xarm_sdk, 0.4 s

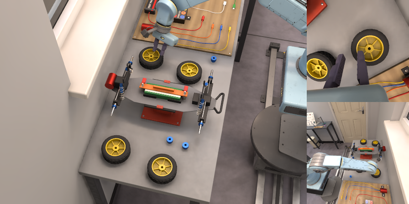R 736 129 100, 18 40 -90, 91 -41 0, 28. Base. Camera 463 1164 1301, 15 -53 -83, -97 -25 -2
arm.set_servo_cartesian([735.8, 129.2, 99.6, -180.0, -26.1, 66.0])
arm.set_gripper_position(329)
base.move(0.0, 0.0, 0.0)

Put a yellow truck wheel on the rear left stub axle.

arm.set_servo_cartesian([734.3, 127.4, 75.1, -180.1, -26.1, 66.2])
